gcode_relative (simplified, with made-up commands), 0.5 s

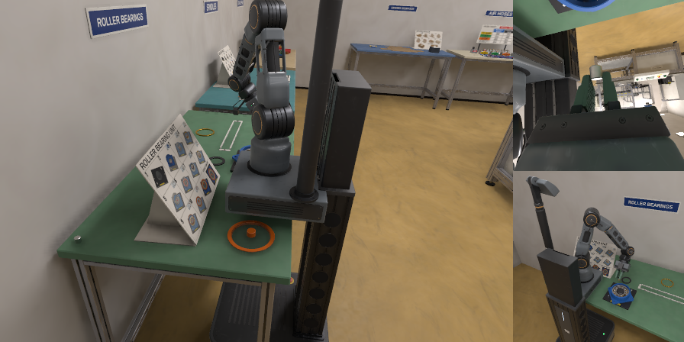R 97 -272 224, -64 2 -77, -2 -100 -1, 17. Base. Camera 12 1005 677, 8 -87 -49, -99 -12 5

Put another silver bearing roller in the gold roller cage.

G91 G1 X-10.3 Y-9.3 Z-104.4 A-0.1 B-0.1 C0.8 S7.5
